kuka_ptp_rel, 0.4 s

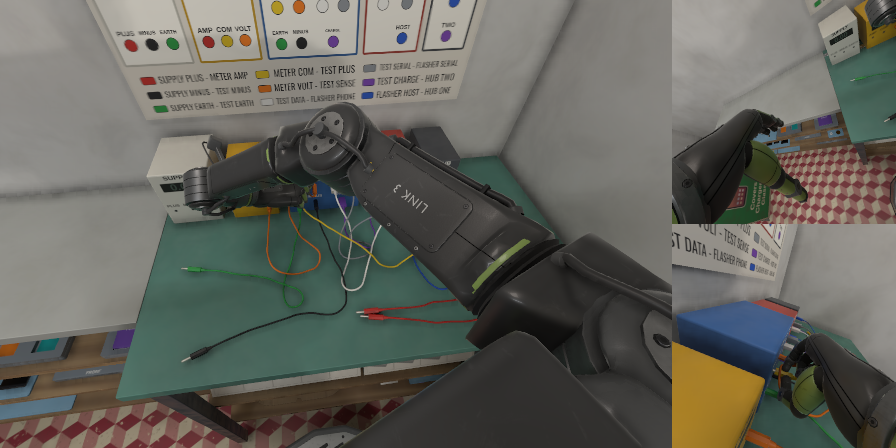R joints 88 0 -130 51 -106 107 -14, 577 -215 78, 26 -46 -85, -34 -87 37, 0, tips 13 37 106, 18 56 110, 6 45 62, -10 43 56, -22 42 51. L joints 111 96 -86 142 81 -81 47, 331 328 258, 0 0 -100, -100 0 0, 96, tips 15 12 123, 21 -106 124, 4 -106 125, -13 -107 122, -28 -104 102. Torso joints 461. Base. Head -29 50. Camera 87 -34 576, 57 -32 -76, -49 -87 0

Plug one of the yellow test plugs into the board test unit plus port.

R: PTP_REL {A1 -0.79, A2 -0.97, A3 -0.42, A4 -3.65, A5 -0.49, A6 -0.72, A7 -2.01}
L: PTP_REL {A1 -0.05, A2 -0.19, A3 -0.05, A4 -0.10, A5 -0.08, A6 0.01, A7 0.09}
SET_base({forward -0.3, left 0.1, turn_left -0.02})
